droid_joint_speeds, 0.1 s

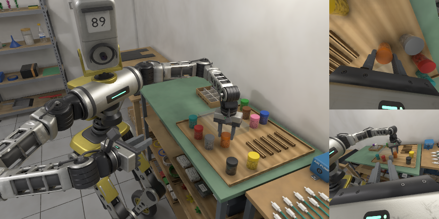R joints 71 76 -66 117 -20 53 -74, 370 -134 268, 0 98 -17, 100 0 0, 21. L joints 85 56 -87 98 -93 89 -37, 459 280 65, 0 0 -100, -98 -19 0, 43. Torso joints 341. Base. Camera 777 -518 705, -55 66 -51, 79 62 -5

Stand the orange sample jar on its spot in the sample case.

[0.00, -0.02, 0.00, -0.01, -0.01, 0.00, 0.01, 0.81, 0.32, 0.02, 0.21, -0.03, 0.25, 0.44, -0.04, 0.66, 0.000, 0.000, 0.000, 0.00]
